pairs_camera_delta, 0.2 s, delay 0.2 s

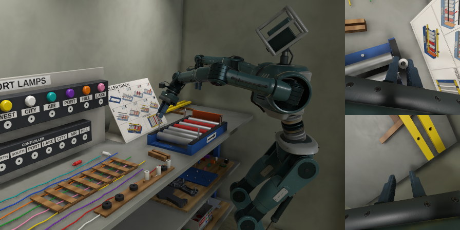R 187 -199 2219, -4 96 26, -56 -24 79, 30. L -65 0 1528, -48 88 -3, -49 -25 83, 18. Base. Camera 1365, 4 -96 -27

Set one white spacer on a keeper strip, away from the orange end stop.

R: position x=+0 y=+0 z=+0 | L: position x=+0 y=+7 z=+2 rotation rx=+0.0 ry=+0.0 rz=+0.0 grip=-10 | base forward=+0 left=+0 turn_left=+0.0
